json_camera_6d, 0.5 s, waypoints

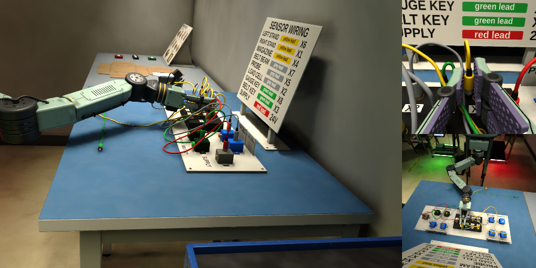R 27 -97 1282, 95 19 26, 19 31 -93, 11. Base. Camera 397, 9 -94 -32
{"arm": {"position": [0.027, -0.097, 1.282], "rotation": [0.260, -0.929, -0.262, 0.187, 0.314, -0.931], "gripper": 0.011}, "base": [0.000, 0.000, 0.000]}

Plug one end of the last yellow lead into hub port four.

{"arm": {"position": [0.031, -0.090, 1.263], "rotation": [0.262, -0.929, -0.261, 0.187, 0.314, -0.931], "gripper": 0.000}, "base": [0.000, 0.000, 0.000]}
